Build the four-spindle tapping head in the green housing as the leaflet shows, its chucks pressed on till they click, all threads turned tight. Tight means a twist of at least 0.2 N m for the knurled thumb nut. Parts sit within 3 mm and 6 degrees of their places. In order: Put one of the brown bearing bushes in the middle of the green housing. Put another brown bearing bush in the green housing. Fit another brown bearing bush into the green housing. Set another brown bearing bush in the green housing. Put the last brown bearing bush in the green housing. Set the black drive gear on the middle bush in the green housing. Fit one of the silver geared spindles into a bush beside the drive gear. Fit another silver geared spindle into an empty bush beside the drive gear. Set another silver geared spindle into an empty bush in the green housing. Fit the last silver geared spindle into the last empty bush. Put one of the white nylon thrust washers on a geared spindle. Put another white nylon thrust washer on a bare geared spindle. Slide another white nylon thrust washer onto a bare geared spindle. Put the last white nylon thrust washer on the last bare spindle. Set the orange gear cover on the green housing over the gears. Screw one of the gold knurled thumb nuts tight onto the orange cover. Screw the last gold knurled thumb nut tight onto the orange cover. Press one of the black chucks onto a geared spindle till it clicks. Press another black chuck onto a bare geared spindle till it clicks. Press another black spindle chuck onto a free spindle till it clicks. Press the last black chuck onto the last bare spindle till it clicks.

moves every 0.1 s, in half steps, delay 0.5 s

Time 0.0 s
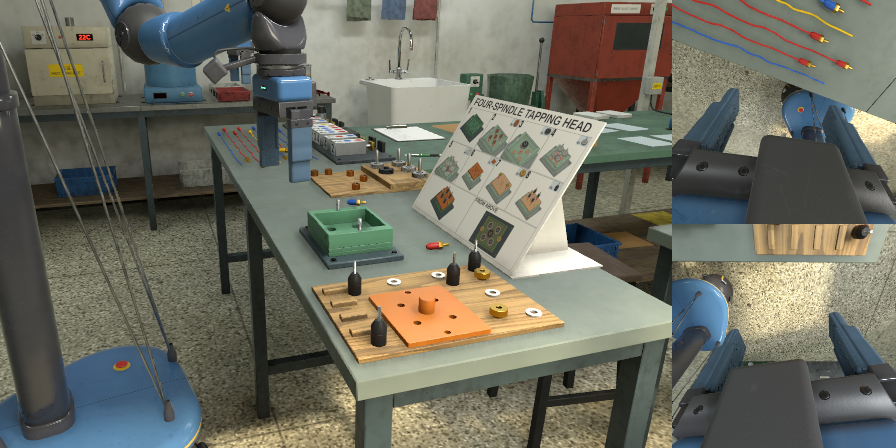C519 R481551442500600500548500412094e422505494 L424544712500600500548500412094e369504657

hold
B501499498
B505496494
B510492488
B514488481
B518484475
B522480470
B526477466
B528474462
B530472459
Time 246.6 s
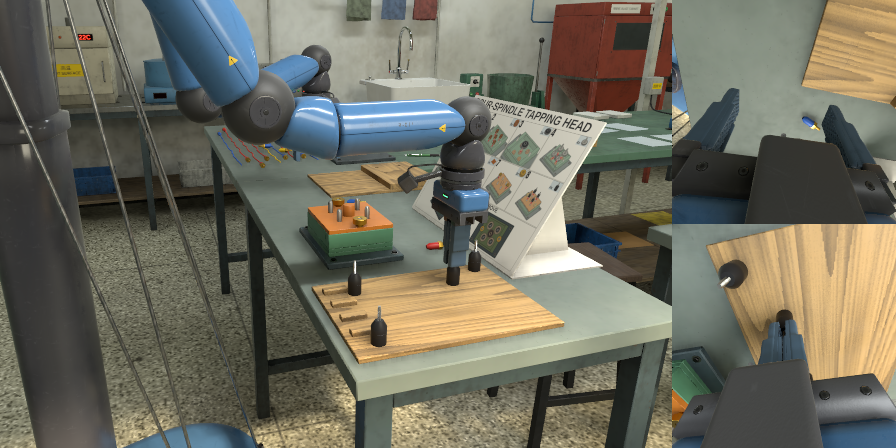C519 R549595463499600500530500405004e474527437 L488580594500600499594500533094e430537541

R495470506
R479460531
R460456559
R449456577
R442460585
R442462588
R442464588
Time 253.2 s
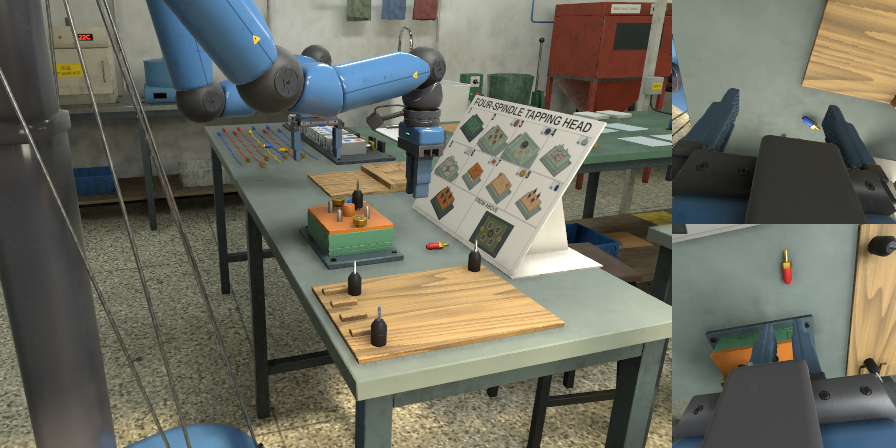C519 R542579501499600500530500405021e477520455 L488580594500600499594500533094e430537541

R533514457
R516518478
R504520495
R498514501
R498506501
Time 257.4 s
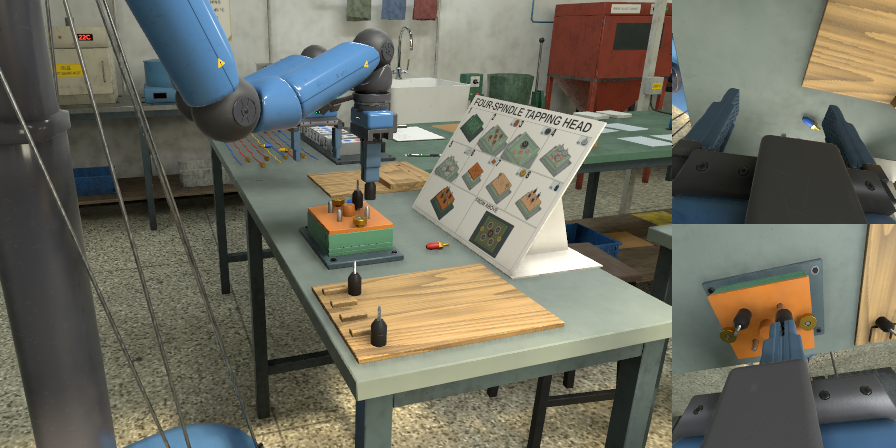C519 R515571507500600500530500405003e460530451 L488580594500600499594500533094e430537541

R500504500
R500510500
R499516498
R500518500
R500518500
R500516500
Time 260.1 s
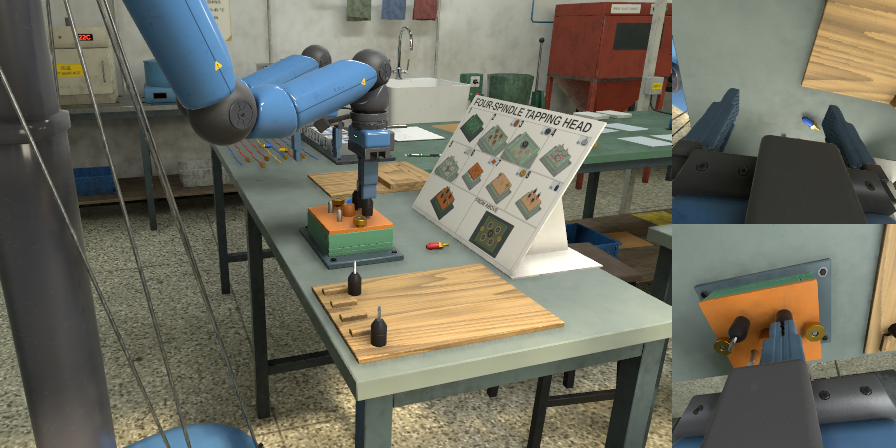C519 R515579507500600500530500405004e459530450 L488580594500600499594500533094e431537541

hold
hold
hold
R497486500
R493474498
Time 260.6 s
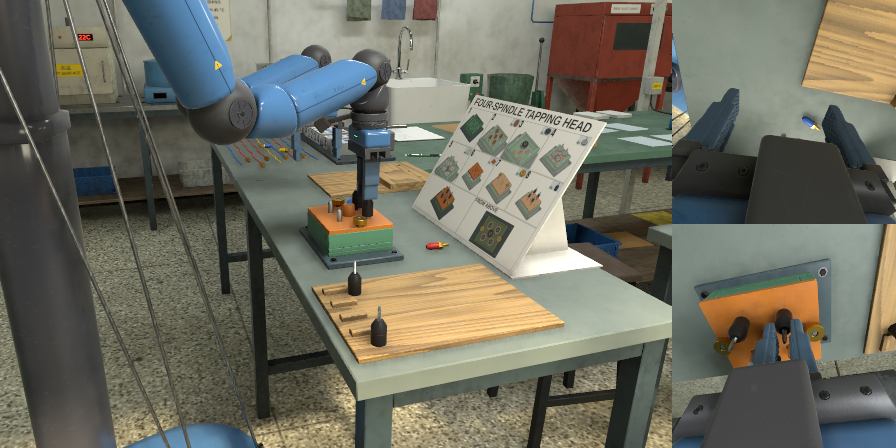C519 R515579507500600500530500405021e459530450 L488580594500600499594500533094e430537541

R472476494
R449488486
R444500470
R451508452
R471512429
R490514409
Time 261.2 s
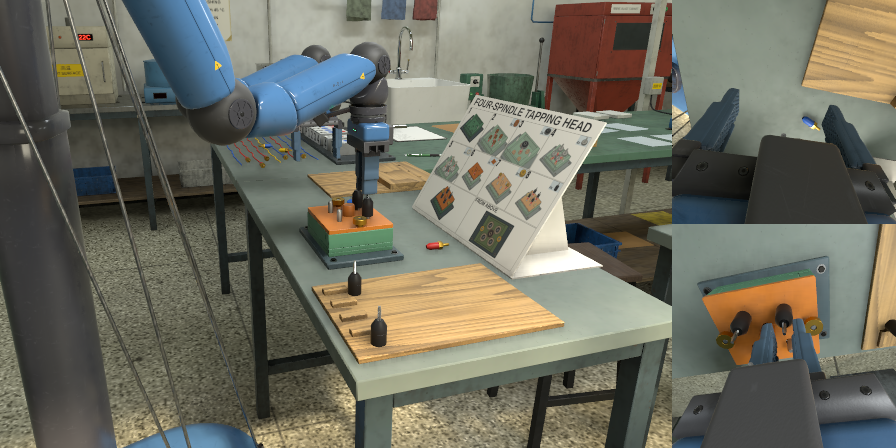C519 R512575506500600500531500405021e458531449 L488580594500600499594500533094e430537541

R503514399
R509514400
R514512401
R516512402
R516514407
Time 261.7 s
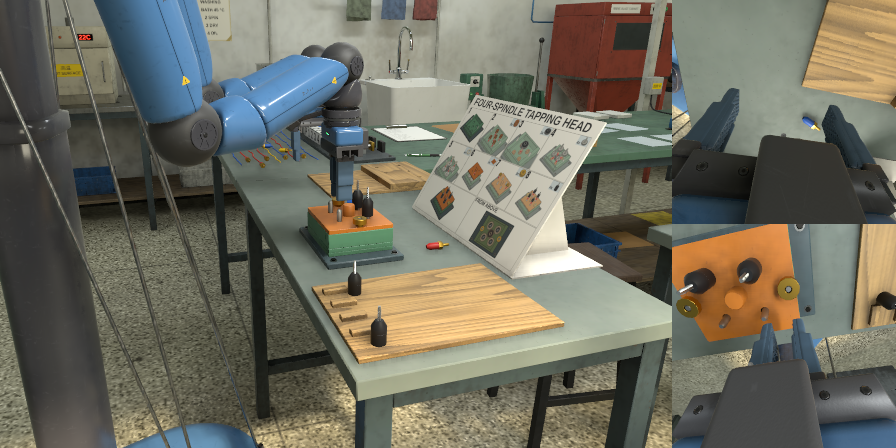C519 R502577491500600500530500405021e446537436 L488580594500600499594500533094e431537541

R514514413
R510514434
R508516458
R505520481
R502522496
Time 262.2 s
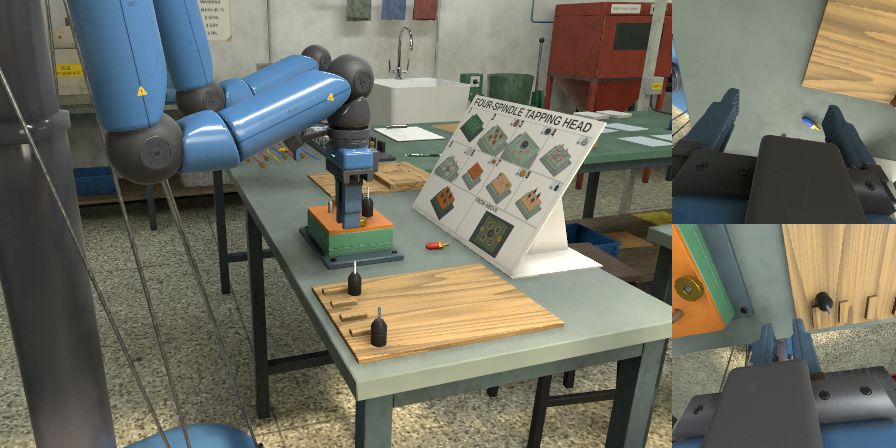C519 R506581464500600501530501405021e437539425 L488580594500600499594500533094e431537541

R500514500
hold
hold
R500518500
R500536500
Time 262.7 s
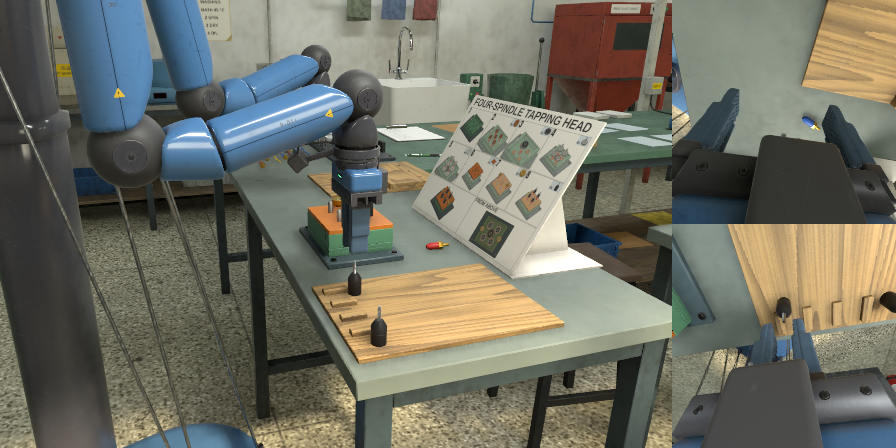C519 R507586453500600500530500405021e434539423 L488580594500600499594500533094e430537541

R498540501
R498532501
R500518500
R500506500
hold
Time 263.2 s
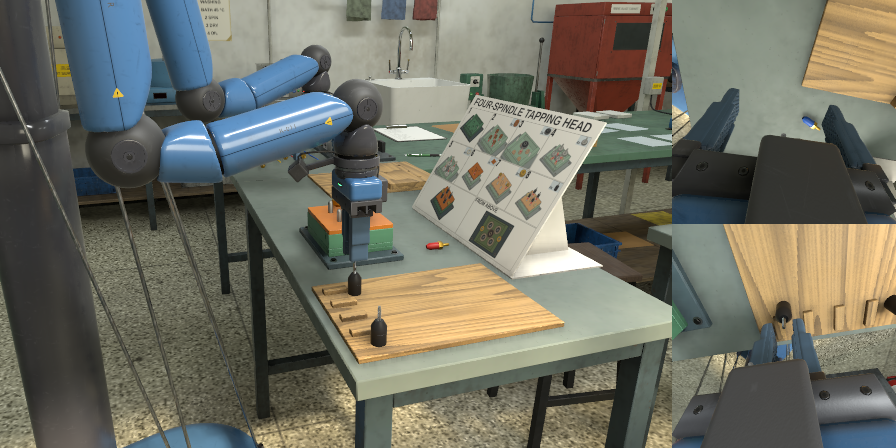C519 R507590453500600500530500405021e434539423 L488580594500600499594500533094e430537541

R500500500500500500480
hold
hold
hold
hold
hold
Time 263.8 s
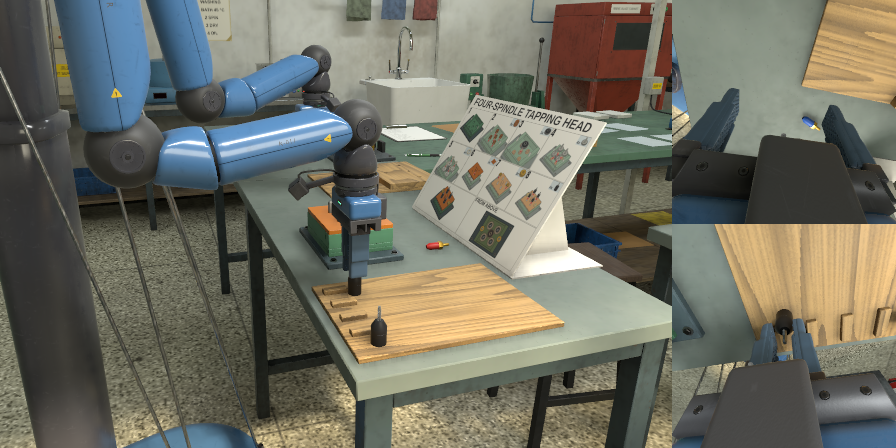C519 R507595454500600500530500405021e433539423 L488580594500600499594500533094e430537541

hold
hold
R498478501
R491458505
R469450522
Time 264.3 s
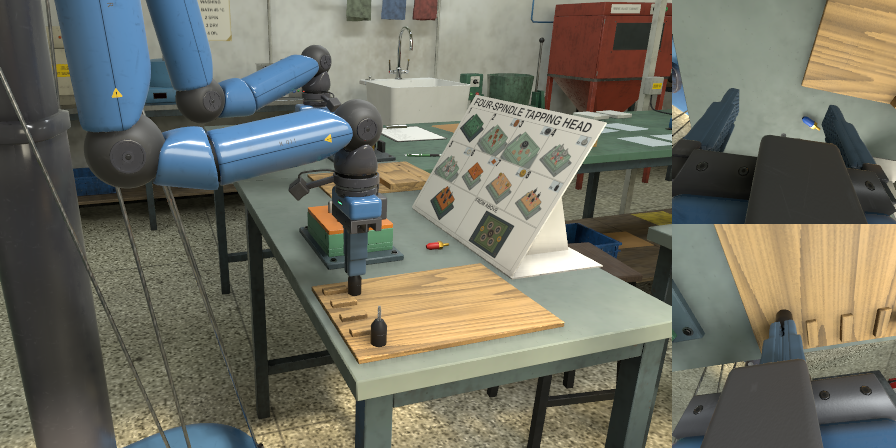C519 R507595454500600500530500405003e433539423 L488580594500600499594500533094e430537541

R449450542
R440456564
R444466578
R462472592
R482474602
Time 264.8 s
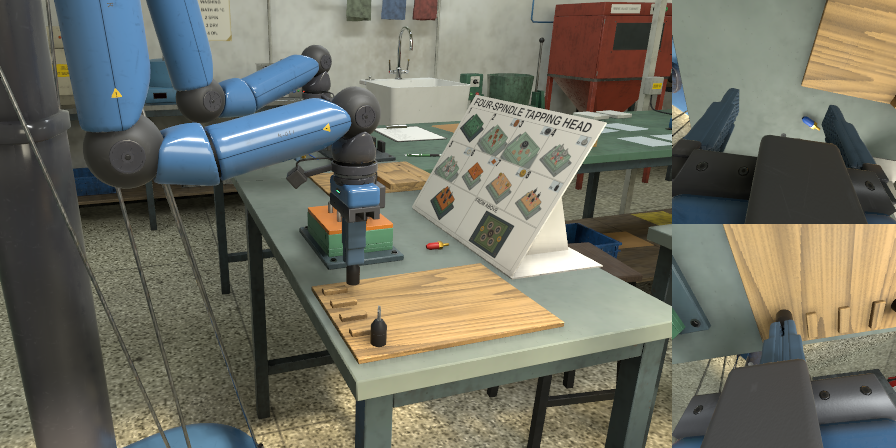C519 R504588456500600500530500405003e432539423 L488580594500600499594500533094e431537541

R498474605
R507474608
R512472607
R515472605
R516476599
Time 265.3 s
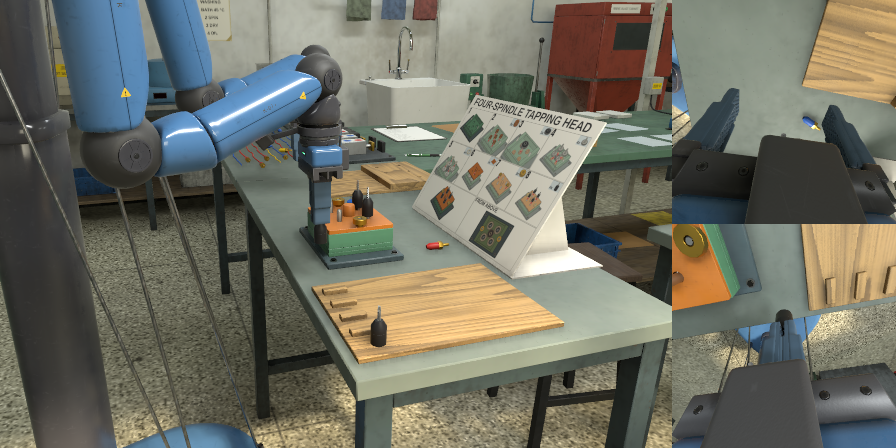C519 R493578477500600499530499405003e435539425 L488580594500600499594500533094e430537541

R514482590
R508490567
R505500539
R502514516
R500520503
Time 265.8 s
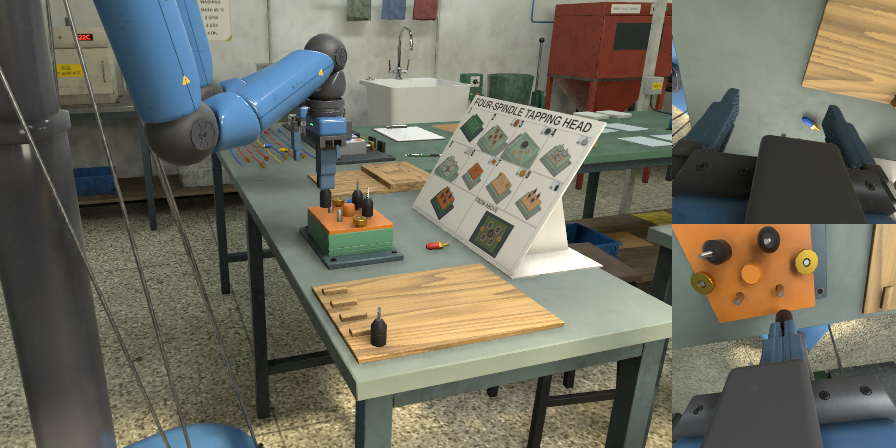C519 R496572506500600499530499405004e449534445 L488580594500600499594500533094e430537541

R499514498
hold
R500500500
hold
R500500500
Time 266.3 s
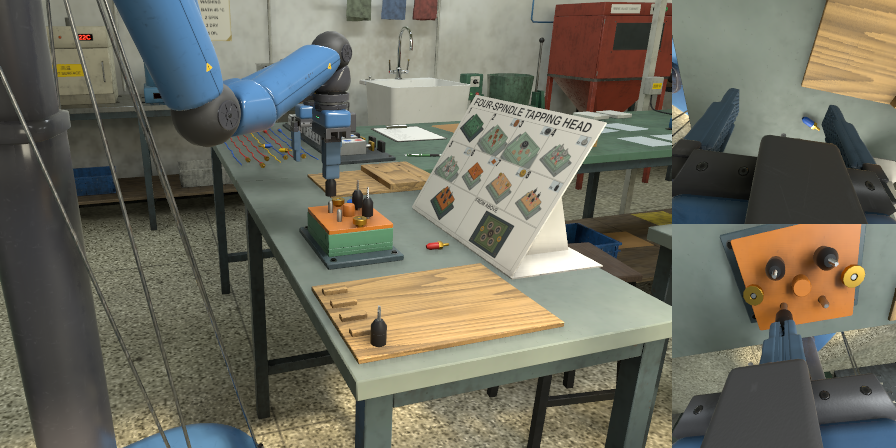C519 R497573516500600500530500405004e453531452 L488580594500600499594500533094e430537541

R500504500
R500510500
R500514500
R499516498
R499518498
R500518500
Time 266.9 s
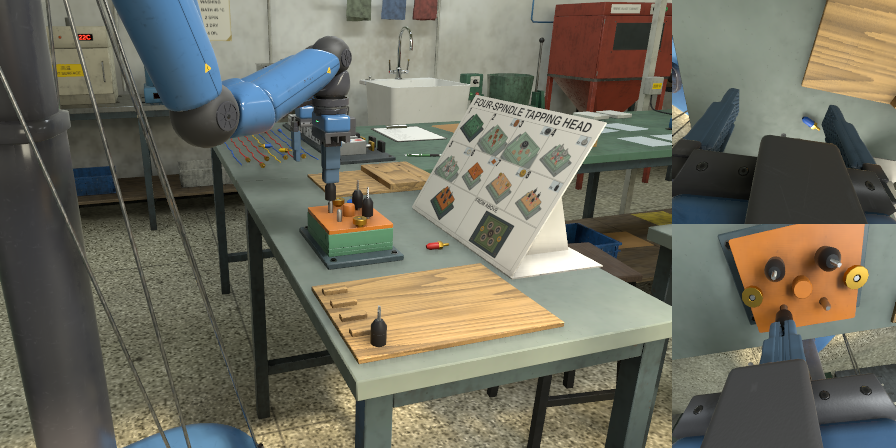C519 R497574516500600500530500405004e453532452 L488580594500600499594500533094e430537541

R500518500
R500518500
R499524498
R500530497
R500530497
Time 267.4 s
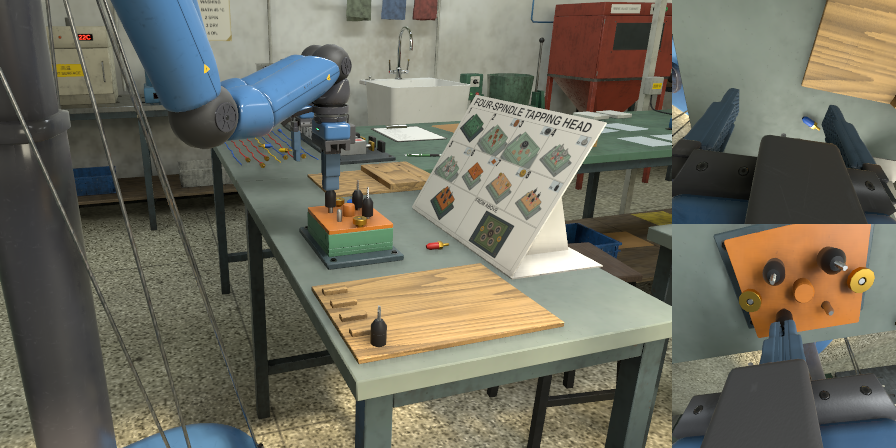C519 R497579516500600500530500405004e452532451 L488580594500600499594500533094e430537541

hold
hold
R499520498
R499510498
R499502498
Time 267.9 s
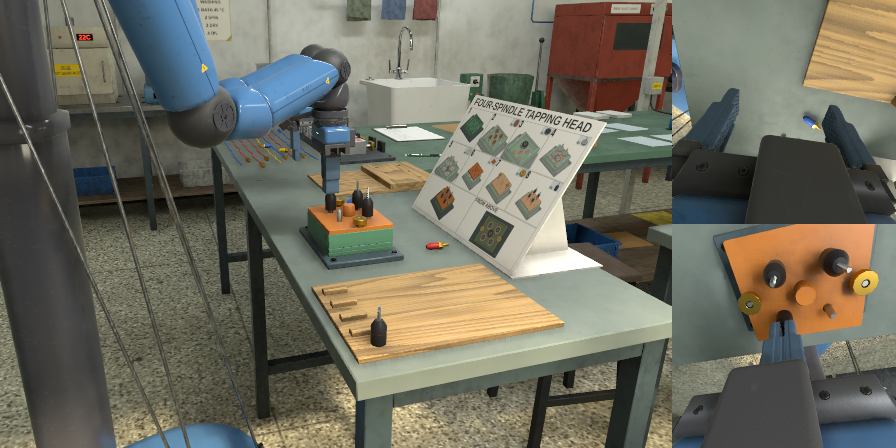C519 R497580516501600500530500405004e452532451 L488580594500600500594500533094e430537541

R499494498
R499492498
hold
hold
hold
R500498500
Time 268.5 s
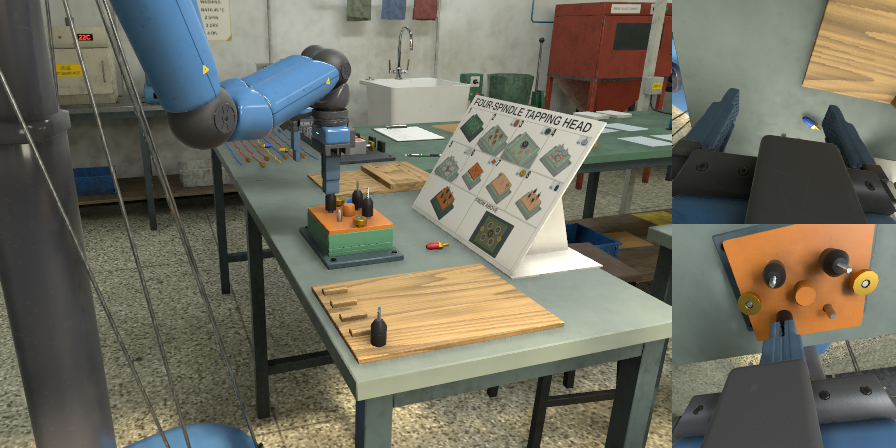C519 R497580516500600500530500405004e452532451 L488581594500600499594500533094e431537541

R500500500500500500517
hold
hold
hold
hold
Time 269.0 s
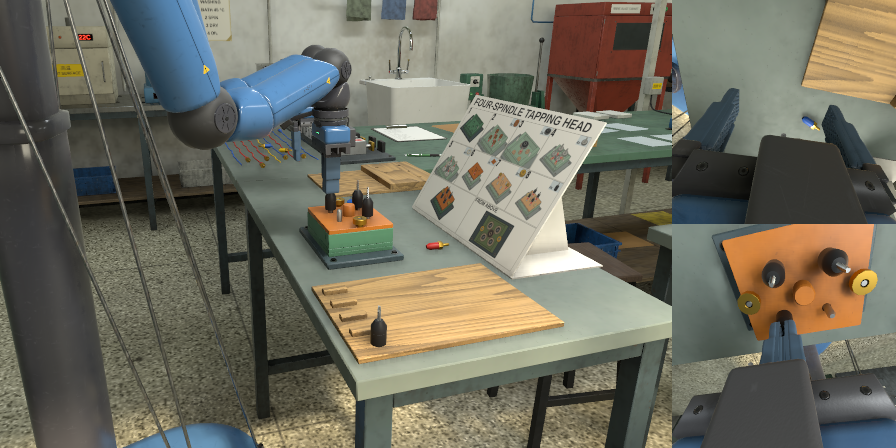C519 R497579516500600500530500405004e452532451 L488580594500600499594500533094e431537541

hold
hold
hold
R499488498
R492476496
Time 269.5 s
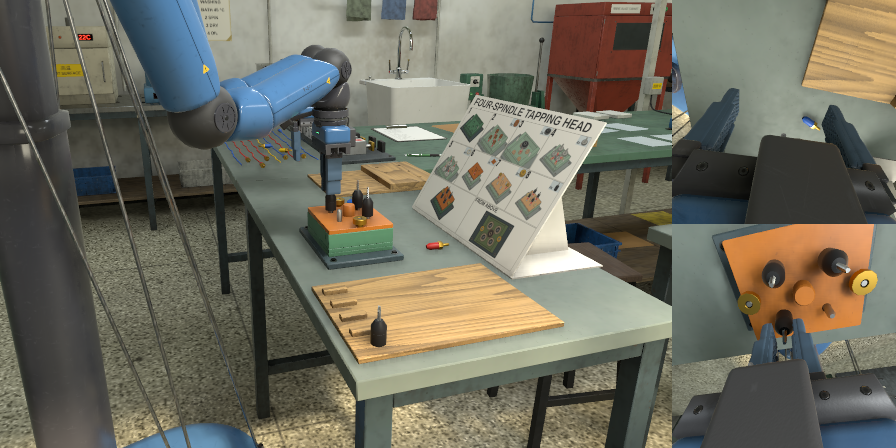C519 R497579516500600500530500405021e452532451 L488580594500600499594500533094e430537541

R468476482
R445484464
R434494450
R438502439
R462508421
R487510404
R508510398
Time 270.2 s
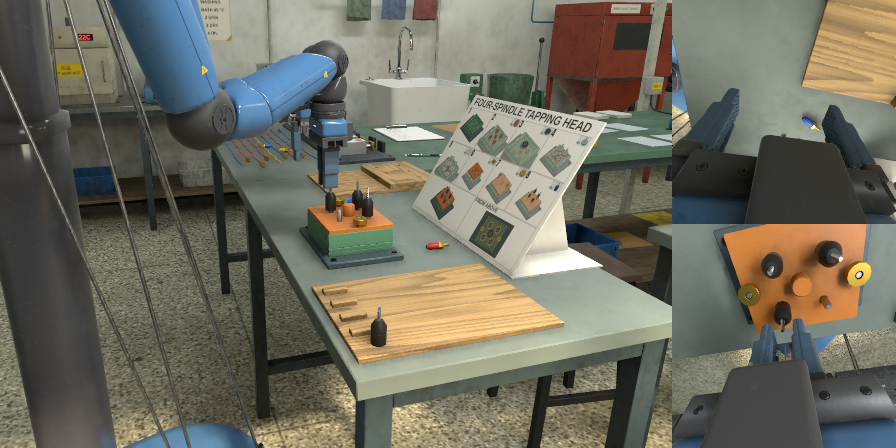C519 R493575513500600500530500405021e448534447 L488581594500600499594500533094e431537541

R522508397
R530508398
R534508400
R538508402
R542508404
